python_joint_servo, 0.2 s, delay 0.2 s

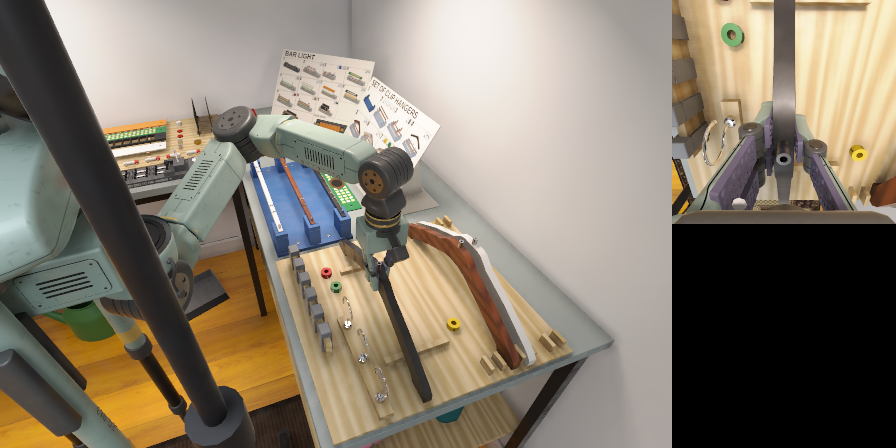R joints -54 108 77 115 68 93 28, 638 -56 111, 0 0 -100, 100 -4 0, 15. Torso joints 603. Base. Camera 376 -520 681, 27 73 -63, 93 -37 -3
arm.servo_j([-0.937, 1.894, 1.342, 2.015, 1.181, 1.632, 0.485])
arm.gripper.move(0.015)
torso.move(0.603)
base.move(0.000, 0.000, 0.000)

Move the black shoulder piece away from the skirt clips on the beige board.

arm.servo_j([-0.935, 1.892, 1.346, 2.013, 1.180, 1.632, 0.486])
arm.gripper.move(0.038)
